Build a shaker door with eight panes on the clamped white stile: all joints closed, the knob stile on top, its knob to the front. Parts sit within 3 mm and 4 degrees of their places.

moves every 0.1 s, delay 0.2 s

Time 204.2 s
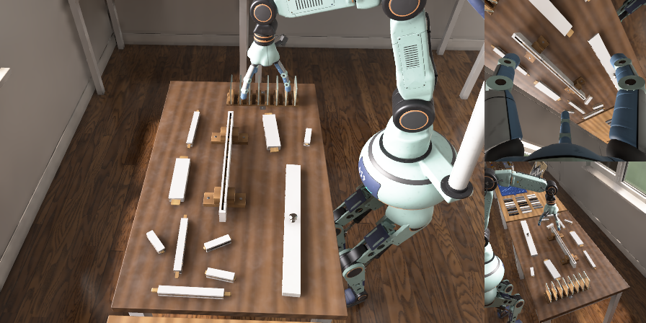C546 R520689519500600500527500404142t500418647i571541647m429541647e602609501

hold
R500497500
R499489500e500490500
R499480500e500479500
R498475499500500501500e500473501
R498478499e500474501
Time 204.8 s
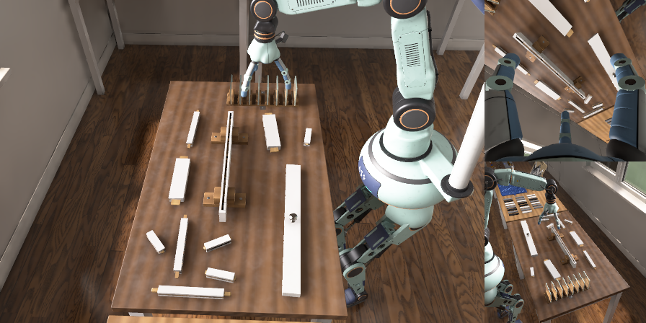C546 R520684519499600500527500404142t500418647i571541647m429541647e602604501

R500483500e498475501
R502491501500500499500e497481501
R501500500
hold
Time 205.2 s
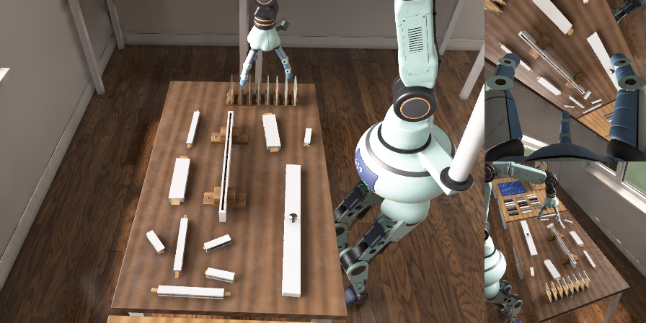C546 R519676519499600500527500404142t500418647i571541647m429541647e602594502

hold
hold
R499499500
B501498497
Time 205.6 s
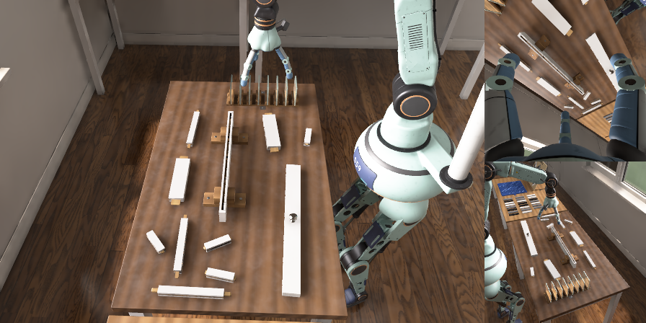C546 R520677519499600500527500404142t500418647i571541647m429541647e602594502

B502493490
B503486479
B505478468
B506472460
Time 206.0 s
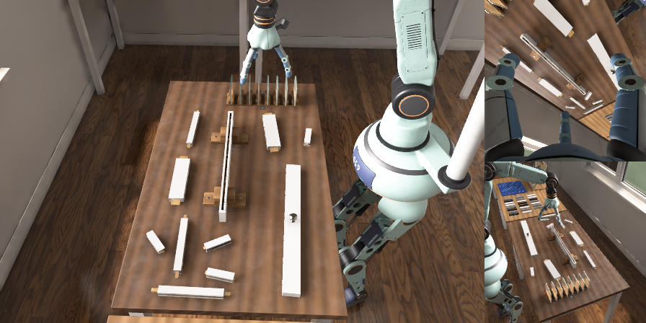C546 R519677527499600500523500403142t500418647i571541647m429541647e600594505

B507469455
B507468453
B507468453
B507470457
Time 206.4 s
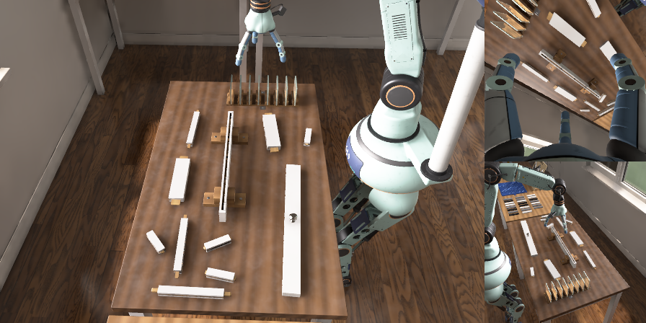C546 R517677554500600500510500400142t500418647i571541647m429541647e595594521

B506475463
B504481472
B502489482
hold
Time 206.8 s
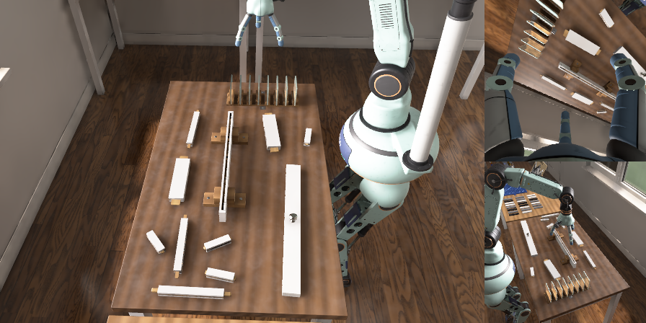C546 R518677574500600500500500400142t500418647i571541647m429541647e592594534

hold
hold
R500500500
hold
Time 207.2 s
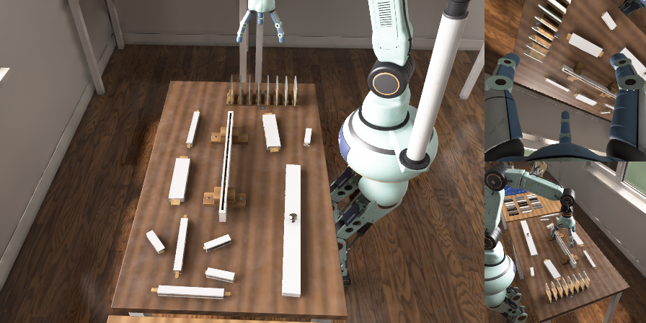C546 R519677575500600500499500400142t500418647i571541647m429541647e593594535

hold
hold
R499501499t500501500i499500500m501500500
R495504495499502499500t500512500i490494500m510494500
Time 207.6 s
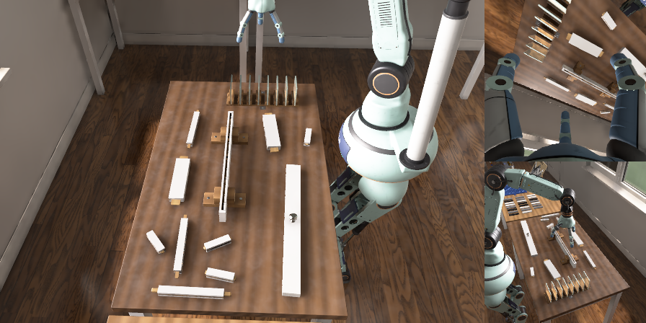C546 R519677575500600500499500400142t500418647i571541647m429541647e593594535

R490508490498504498500
R483514483497507496500t500510499i491495499m509495499
R477520475496510495500t500507499i491495499m509495499
R471525469497512494500t500506500i492495500m508495500
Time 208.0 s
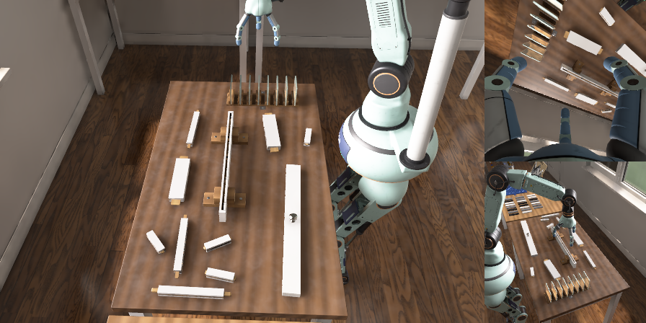C546 R513681569504600497491497400121t500431647i559534647m441534647e588596537

R467528464497514494500t500506500i496497500m504497500
R466530462498515494500i499500500m501500500
R466530462499515494500t500501501i490495500m510495500
R466531461500515495500t500500501i498499500m502499500
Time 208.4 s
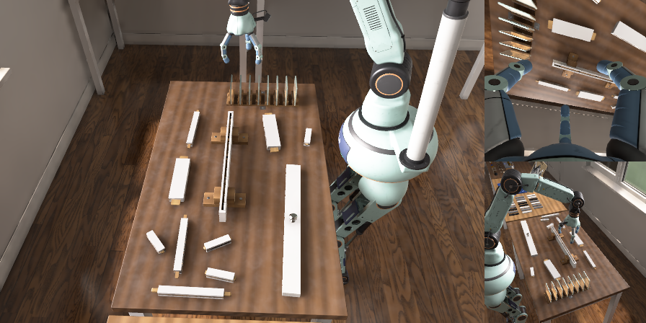C546 R501692556512599492472496404108t500438646i554531647m446531647e572603537

R467531461501516496500t500502500i496497500m504497500
R468530461502516497500i503502500m497502500
R467531460503516498500
R467531460504517500500
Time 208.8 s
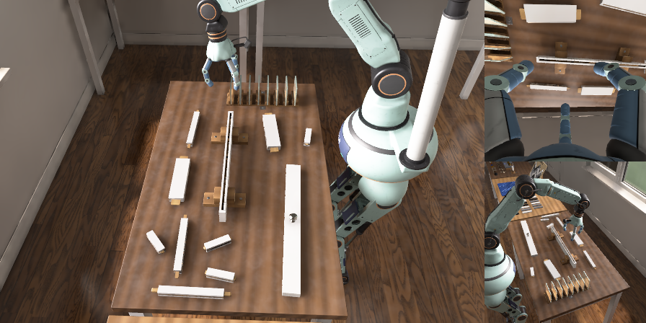C546 R487705538517598491450501413100t500439647i549528647m451528647e557614533

R467531461504517500500
R468531461504518501500i501500500
R468532461504518502500
R469531462504519503500
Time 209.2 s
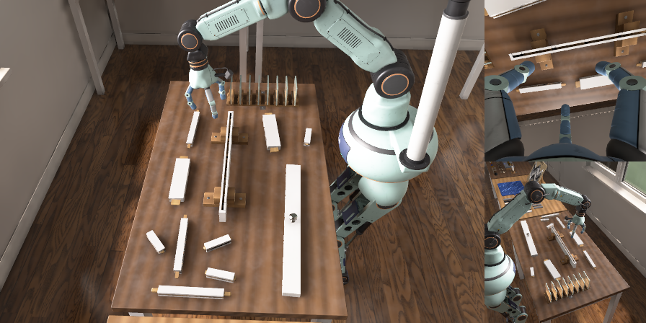C546 R473719521516598493430507429104t500440647i551530647m449530647e544628526

R469532462504520504500
R470534462503521505500
R471535463503522506500
R472537465504524506500
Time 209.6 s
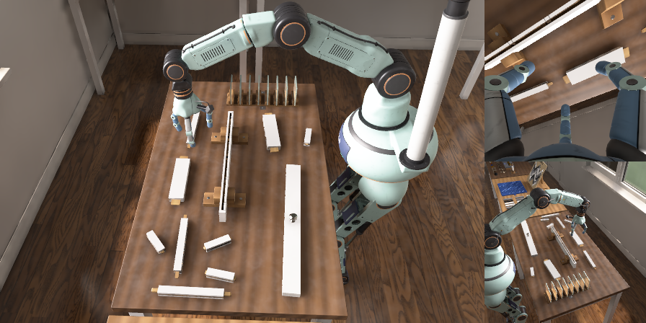C546 R460733503510599495412507454104t500440647i552530647m449530647e535644517

R474538468504526506500
R481536476503524505500
R488530486502520504500
R493523493501514503500
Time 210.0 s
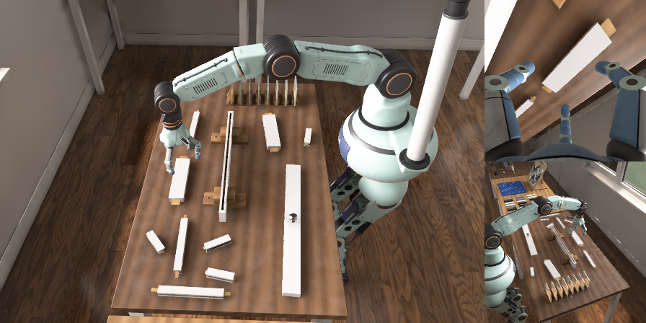C546 R449749490502600499401502489104t500440647i552530647m449530647e529663508

R496517498501507501500
R499509500
hold
hold
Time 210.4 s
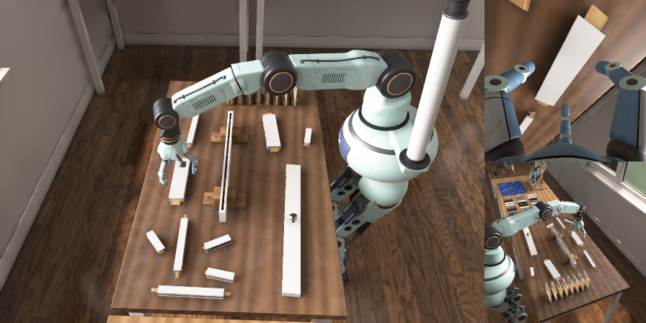C546 R447757488500600500400500502104t500440647i552530647m449530647e528671506

hold
hold
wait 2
R499507502500500501500
R498514504
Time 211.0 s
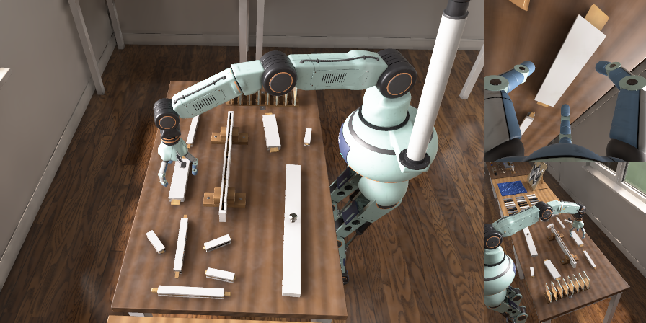C546 R447757488500600500400500502104t500440647i552530647m449530647e528671506

R498517503499500501500
R499516501
R500513500
R501510500
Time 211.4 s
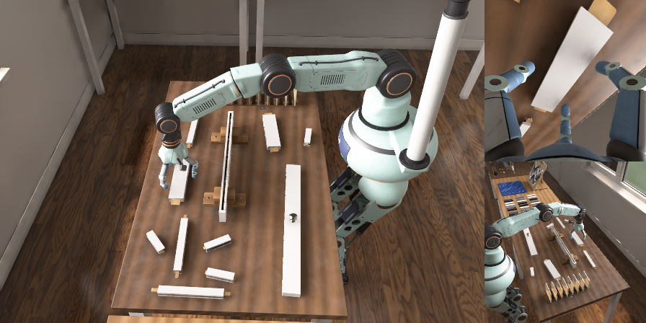C546 R447763489499600499400499502104t500440647i552530647m449530647e528674507

R500505500
hold
hold
hold
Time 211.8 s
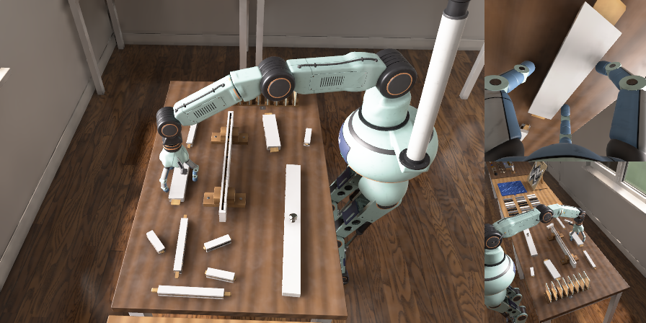C546 R447766489499600499400499502104t500440647i552530647m449530647e528676507

Rt500522500i485492500m514491500
hold
Rt500520500i486492500m513492500
hold
Rt500509498i495496499m506497499
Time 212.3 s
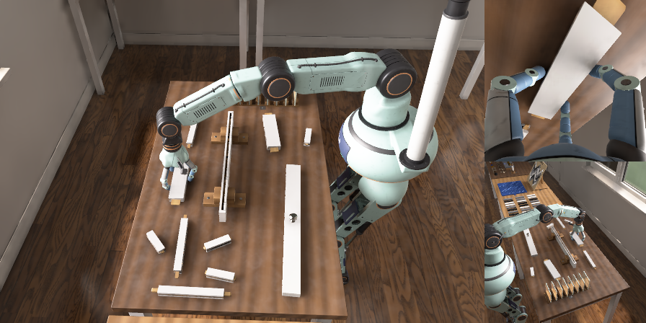C546 R447766489499600499400499502070t500460647i538523647m461523647e528676507

Rt500513497i495495499m507495499
Rt500515495i494493498m508493498
Rt500517494i493490498m509490498
Rt500517495i493488498m508487498
Rt500518495i493486498m508484498
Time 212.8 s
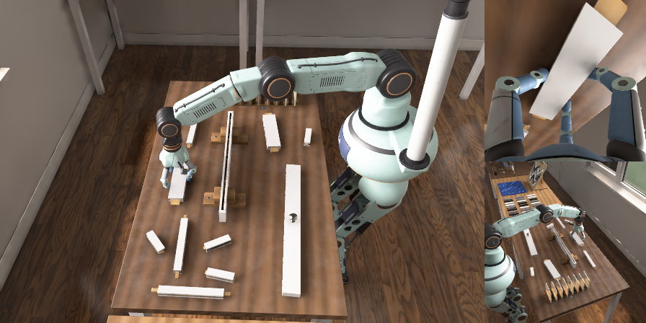C546 R447766489499600499400499502066t500463646i536523647m465524646e528676507

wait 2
R500488500
R500477499500501501500
R501473493496505508500
R502473485492510515500
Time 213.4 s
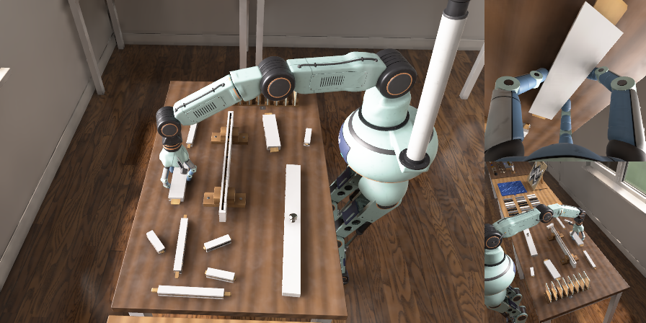C546 R447761489498600499400498502065t500462647i536522647m465522647e528672507

R506472475489513521500
R508473468487514524500
R511474464485515525500
R513477465484515525500
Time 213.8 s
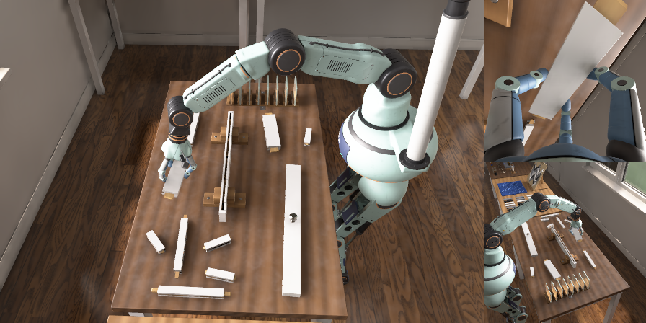C546 R448751480473596488405475519065t500462647i536522647m465522647e537643506

R514479466483514523500
R515480467483513522500
R516481469482514521500
R517482472481515519500
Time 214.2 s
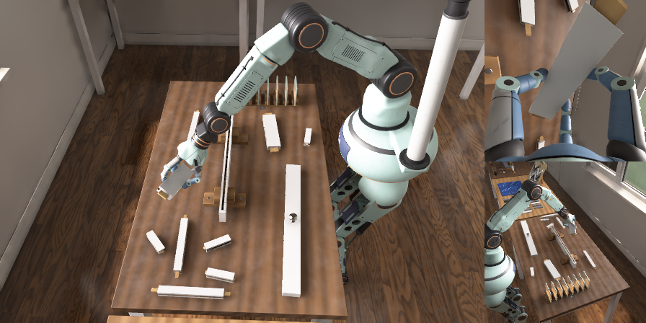C546 R453740465438575477426453548065t500462647i536522647m465522647e547630501

R518483475479514517500
R519485479477514516500
R519488483476514513500
R518491485475513510500
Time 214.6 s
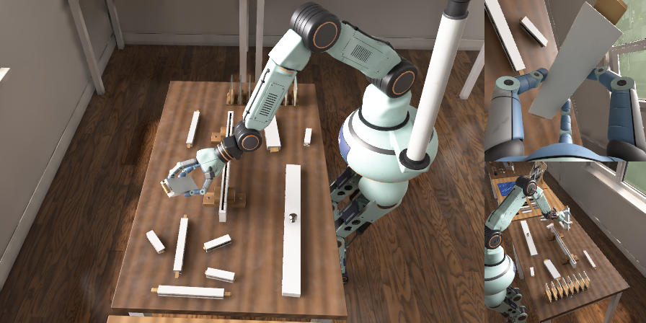C546 R460732454416547474452456576065t500462647i536522647m465522647e551629492

R518493488475512509500
R519492491475512509500
R520490493475511510500
R522488495477511512500
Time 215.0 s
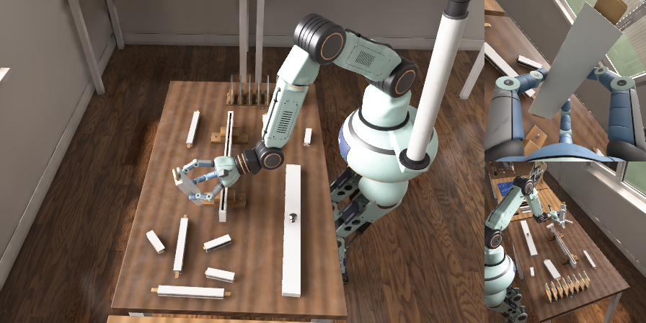C546 R468727448406525479474483595065t500462647i536522647m465522647e553633483

R530487500485511513500
R538486504494512513500
R536493507502511508500
R528502507507510502500
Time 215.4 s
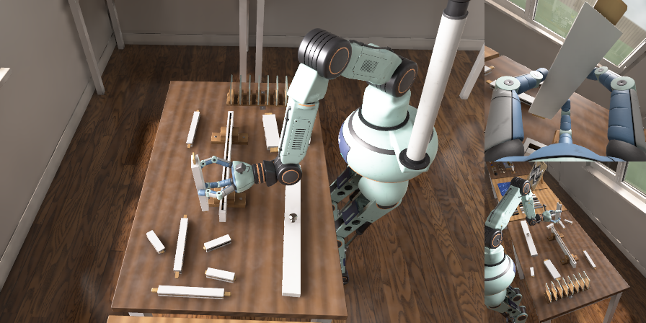C546 R480721448401504490490508599065t500462647i536522647m465522647e557637473

R516510505507507500500
R505513501
R500510500
hold
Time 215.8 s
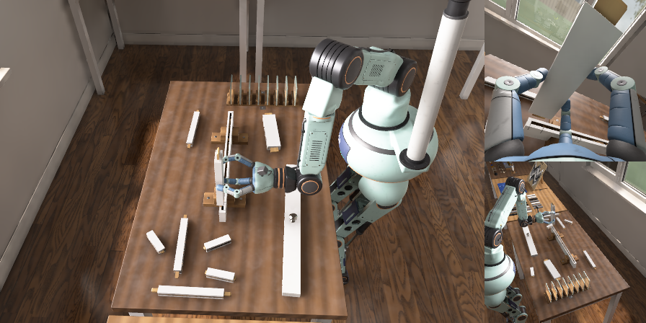C546 R490723451400499502502501600065t500462647i536522647m465522647e560640467

hold
hold
hold
hold
hold
